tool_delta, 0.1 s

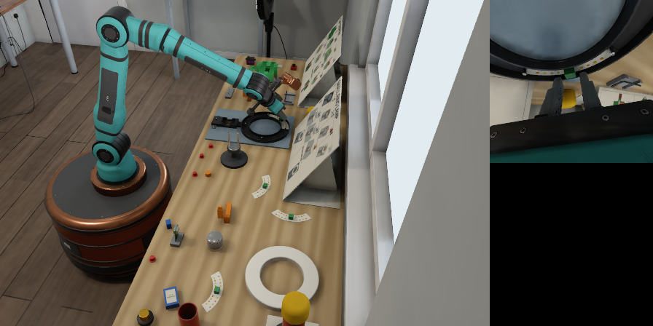R 149 987 1448, 48 81 33, -56 0 83, 27. Camera 1029, 0 65 76, 100 0 0

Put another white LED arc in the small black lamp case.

R494480454507500510500
